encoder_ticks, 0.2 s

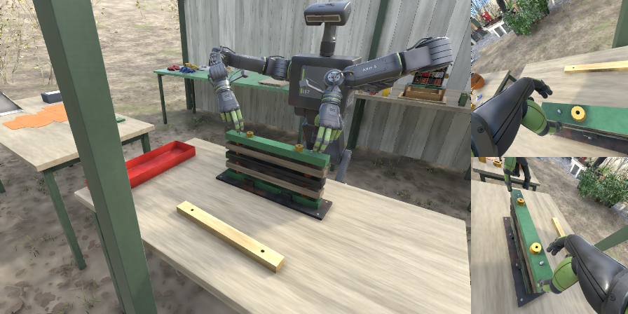R joints 109 50 -110 94 119 -49 -9, 512 -159 1033, -16 14 -98, 68 73 -1, 63, tips 15 7 124, 23 86 125, 6 86 125, -10 40 66, -21 39 59. L joints 122 40 -122 116 67 -71 116, 510 165 1033, 11 -18 -98, -86 -51 0, 63, tips 15 -7 125, 24 -86 125, 7 -86 125, -10 -40 66, -22 -39 60. Torso joints 427. Base. Camera 1331 424 1399, -72 -52 -45, -59 81 0
3284,2619,800,3120,3402,1488,1949,63,15,7,124,23,86,125,6,86,125,-10,40,66,-21,39,59,3433,2501,666,3371,2809,1243,3365,63,15,-7,125,24,-86,125,7,-86,125,-10,-40,66,-22,-39,60,427,0,0,2048

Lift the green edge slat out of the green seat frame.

3364,2650,705,3212,3243,1577,2291,63,15,7,124,23,86,125,6,86,125,-10,40,66,-21,39,59,3427,2595,663,3386,2784,1363,3200,63,15,-8,124,24,-86,125,7,-86,125,-10,-40,66,-22,-39,60,426,0,0,2048
